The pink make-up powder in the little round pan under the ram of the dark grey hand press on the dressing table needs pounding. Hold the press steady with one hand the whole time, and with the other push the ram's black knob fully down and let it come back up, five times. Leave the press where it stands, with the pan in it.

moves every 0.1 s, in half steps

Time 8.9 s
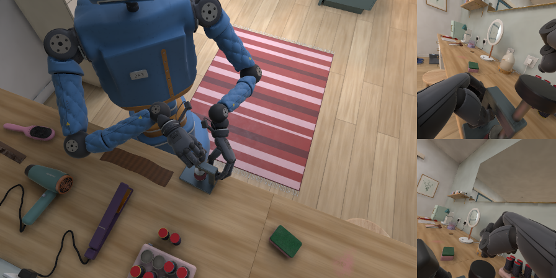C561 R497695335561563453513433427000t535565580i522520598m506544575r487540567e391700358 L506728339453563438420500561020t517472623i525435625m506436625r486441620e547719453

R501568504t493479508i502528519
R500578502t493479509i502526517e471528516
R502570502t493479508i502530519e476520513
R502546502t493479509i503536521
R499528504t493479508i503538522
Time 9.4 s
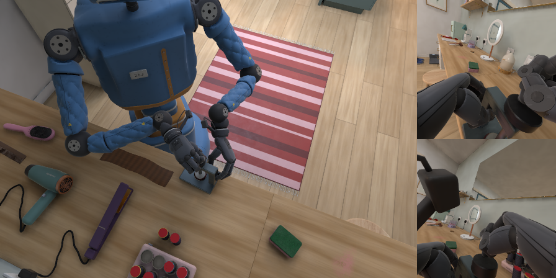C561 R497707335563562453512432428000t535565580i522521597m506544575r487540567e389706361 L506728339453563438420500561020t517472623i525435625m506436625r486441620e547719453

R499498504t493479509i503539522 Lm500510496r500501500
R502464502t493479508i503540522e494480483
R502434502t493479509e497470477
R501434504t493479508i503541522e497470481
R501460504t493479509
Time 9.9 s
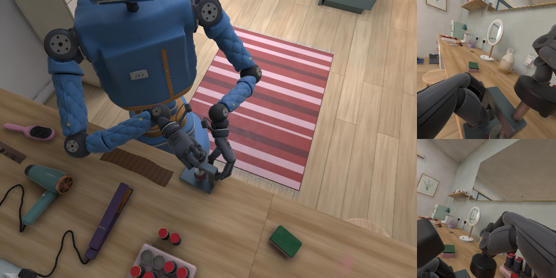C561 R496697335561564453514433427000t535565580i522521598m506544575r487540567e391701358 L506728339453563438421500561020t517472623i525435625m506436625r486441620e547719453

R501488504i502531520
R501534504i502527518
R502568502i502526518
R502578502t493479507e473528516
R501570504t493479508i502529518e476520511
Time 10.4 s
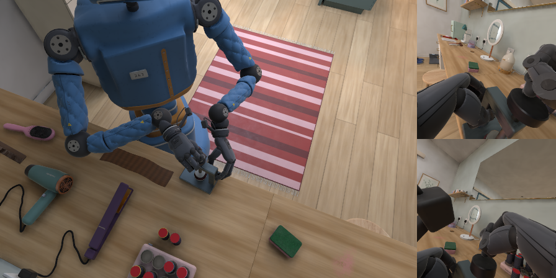C561 R497706335562563453513433427000t535565580i522521599m506544575r487540567e389705361 L506728339453563438420500561020t517472623i525435625m506436625r486441620e547719453

R502546502t493479509i503533519e481514507
R501530504t493479507i503537521
R501498504t493479508i503538521
R501464504t493479509i503539522
R502436502t493479507e497470479
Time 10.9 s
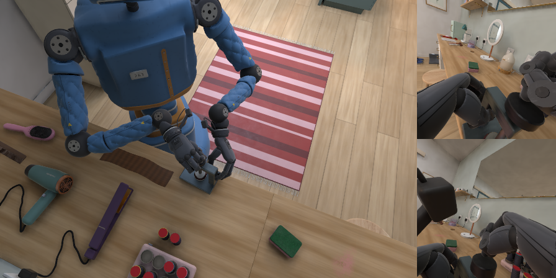C561 R497704335561564454514433427000t535565580i522521599m506544575r487540567e390705360 L506728339453563438421500561020t517472623i525435625m506436625r486441620e547719453

R501434504t493479508i503540521e497466477
R501458504t493479509
R503490505t493479507i502531518
R502532502t493479508i502527518
R501566504t493479509i502526517
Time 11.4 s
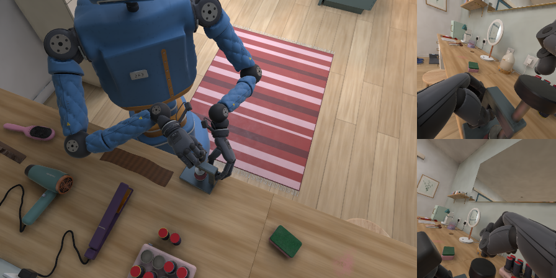C561 R497698335562563453513433427000t535565580i522522600m506544575r487540567e391702359 L506728339453563438421500561020t517472623i525435625m506436625r486441620e547719453

R499578504t493479507e473528516
R502570502t493479508i502529518
R502546502t493479509i503533519
R499530504t493479507i503537521 Lt505472490m500511495
R501498504t493479508i503538521
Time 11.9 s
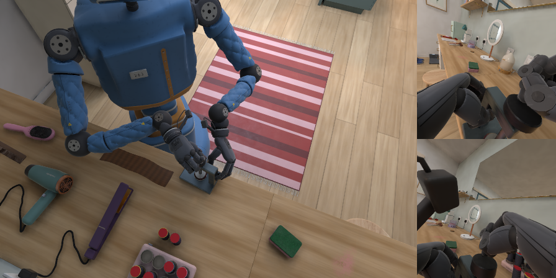C561 R497707335563562453513433427000t536565581i522522599m506544575r487540567e389706361 L506728339453563438421500561020t517472623i525435625m506436625r486440621e547719453

R502464502t493479509i503539521e494478483
R502436502t493479507e497468477
R501434504t493479508e497470481
R501460504t493479509i503540520
R501488504t493479507i502532518
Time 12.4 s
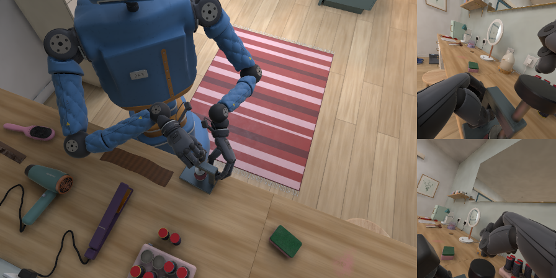C561 R496695335562563453513433427000t535565581i522522600m506544575r487540567e391700358 L506728339453563438421500561019t517472623i525435625m506436624r486441620e547719453

R501534504t493479508i502528517
R501568504t493479509i502527517
R502578502t493479507i502526517e473528516
R502570502t493479508i502530518e476520511
R502546502t493479509i503534519
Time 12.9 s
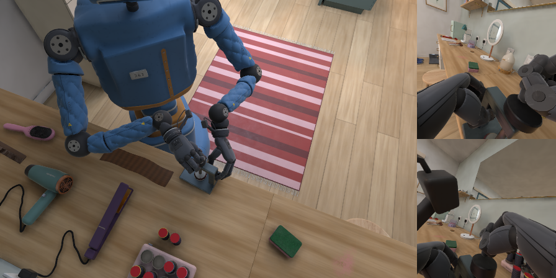C561 R497707335563562452512432428000t535565581i522522599m506544575r487540567e389706361 L506728339453563438421500561019t517472623i525435625m506436624r486441620e547719453

R499538504t493479507i503538521
Rt493479508i503539521
Rt493478508
Rt492476509i503539521
Rt492477507i503540521
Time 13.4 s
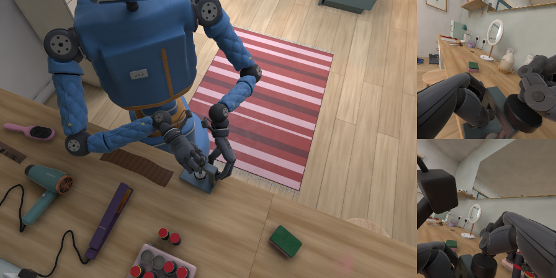C561 R497707335562563453513433427000t536565581i522523599m506544575r487540567e389706361 L506728339453563438421500561019t517472623i525435625m506436624r486441620e547719453

R501526504t493479507
R501494504t491477507i503540522
R501456504t492477507i503541522e494478485
R502422502t492476509e499464478
R501424504t492477507e499464478
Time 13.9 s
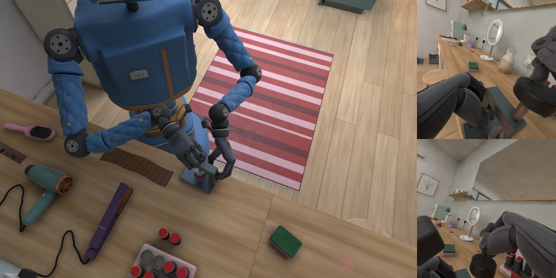C561 R496697335561564453514433427000t536565581i522522600m506544575r487540567e391702359 L506728339453563438421500561019t517472623i525435625m506437624r486441620e547719453

R501454506i503538520e494480487
Rt492477509i502530518
Rt492477507i502527517
hold
Rt492477509i502526516
Rt492478507
R502502502
Rt492477507
Rt492477509
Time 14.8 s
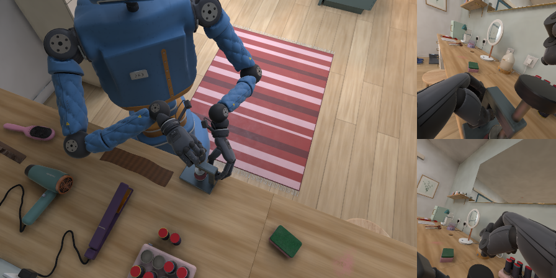C561 R496693335562563453513433427000t536565581i522522600m506544575r487540567e392700357 L506728339453563438421500561019t517472623i525435625m506437624r486441620e547719453

hold
hold
R501490504t492478507 Lt503480494i499512497m500508497r500501500
R497478504 Lt501494499i500503499m500502499r500501500
R491466505t492477509 Lt500501500i500499500m500499500r500499500
R481460503t492478507 L503500507t500501500i500499500m500499500r500498500
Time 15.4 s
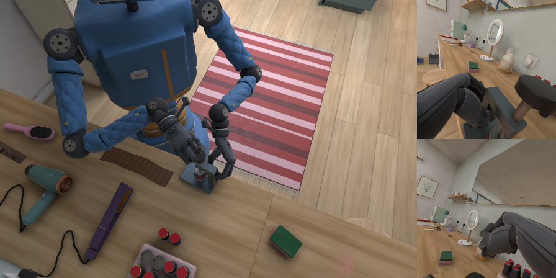C561 R495688335562563453513433427000t536565581i522522600m506544575r487540567e392698356 L506728339453563438421500561023t517474624i525434625m506435625r486440620e547719453

R475460507 L512494518t500501500i500498500m500498500r500497500
R471462506t492477509e464478485 L526486532t500502500i500498500m500498500r500497500
R469466506t492478507 L543472551t500506500i501494500m500494500r499491500
R467468507 L558460565t500511499i501489500m500489500r499486500
R463470507t492477509 L561450565t500509500i501491500m500489500r499486500e551456540
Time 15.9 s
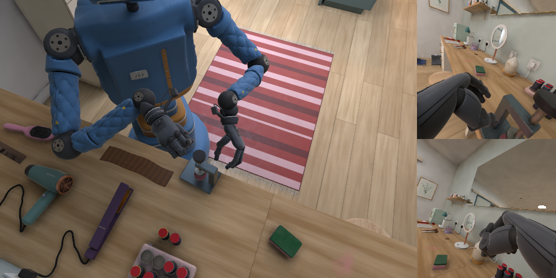C561 R486678336562563453513432427000t535565581i522522600m506544575r487540567e386693353 L516721350453562438421500561039t517482624i526425625m506427625r485428621e555714462

R463472507t492478507 L562442559t500505500m500493500e550448533
R465476505 L560438549i500499500e543448524
R469480506t492477509 L557440540e536450515
R475486505t492478507 L547446527e526460504
R483490506 L534458519e515474492
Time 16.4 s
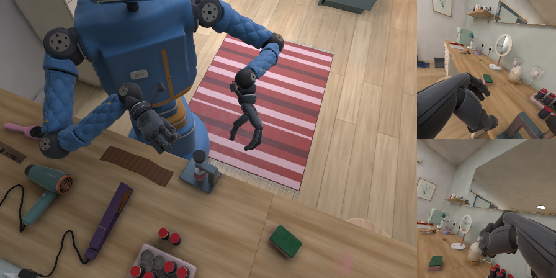C561 R477673337562563453513433427000t536565581i522522600m506544575r487540567e379690352 L529705360452563438421500561046t517485624i526422625m506422625r485422621e568698475

R491494505t492477509 L519478511
Rt492478507
L504500503
Rt492477509
Rt492478507 L503502505
